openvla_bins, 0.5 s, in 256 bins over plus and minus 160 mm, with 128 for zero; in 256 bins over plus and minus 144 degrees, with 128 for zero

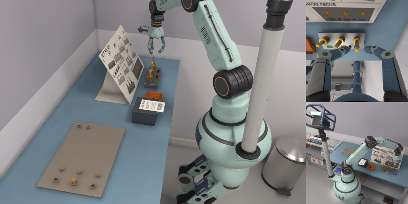R 9 -306 1494, -6 80 60, 61 -45 65, 44, tips 0 -30 147, 26 14 146, -26 15 146. Base. Camera 807, 6 -80 -60

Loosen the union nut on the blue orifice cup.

124 174 163 128 128 128 79 128 128 128 128 128 128 128 128 128 128 128 128
